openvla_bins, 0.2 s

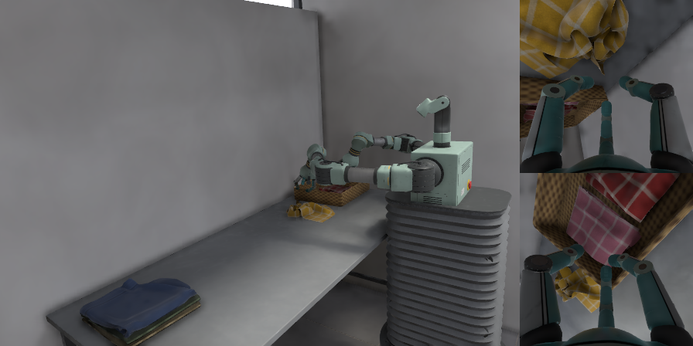R 474 18 2149, -28 82 49, 73 52 -45, 30, tips 0 -45 146, 10 6 147, -10 6 146. L 229 73 2009, -21 72 66, -90 12 -42, 44, tips 0 30 147, 25 -15 147, -26 -15 147. Base. Camera 1492, -8 -97 -24

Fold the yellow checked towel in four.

128 128 128 128 128 128 54 128 128 128 128 128 128 128 128 128 126 133 150 135 122 126 79 128 128 128 128 128 128 128 128 128 128 128 128
